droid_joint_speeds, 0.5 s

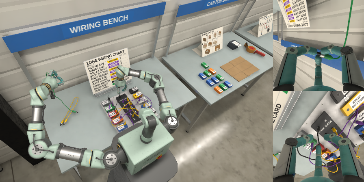R joints 94 26 -86 78 -128 119 -1, 579 -147 167, 0 0 -100, -97 -23 0, 35, tips 0 -25 147, 22 13 147, -22 13 147. L joints 106 56 -73 83 -94 61 105, 664 284 472, 76 -54 -37, 28 78 -56, 13, tips 0 15 132, 11 -6 132, -13 -8 132. Torso joints 373. Base. Camera -242 334 1332, 49 -40 -77, -54 -84 9

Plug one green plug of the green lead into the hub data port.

[0.00, 0.00, 0.00, 0.00, 0.00, 0.00, 0.00, 0.76, 0.000, 0.000, 0.000, 0.000, 0.000, 0.000, 0.000, 0.000, 0.000, 0.24, -0.16, 0.00, -0.32, 0.00, 0.27, -0.16, 1.00, 0.000, 0.002, 0.002, 0.000, 0.000, 0.000, -0.002, -0.002, 0.002, 0.000, 0.000, 0.000, 0.000]
